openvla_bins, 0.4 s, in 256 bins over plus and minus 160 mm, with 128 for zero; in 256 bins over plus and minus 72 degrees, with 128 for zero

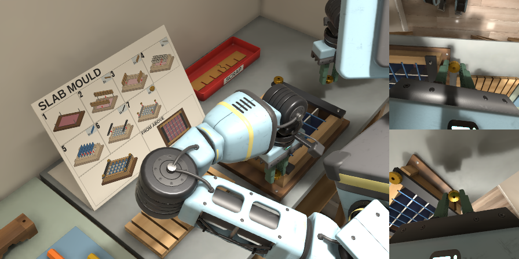R 375 -144 1364, 3 72 70, 95 -24 20, 26. L 186 101 1121, 3 71 70, -77 46 -43, 26. Base. Camera 971, -2 -71 -70

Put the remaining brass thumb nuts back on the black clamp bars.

134 147 109 127 89 90 1 141 117 139 127 97 97 0 128 128 128
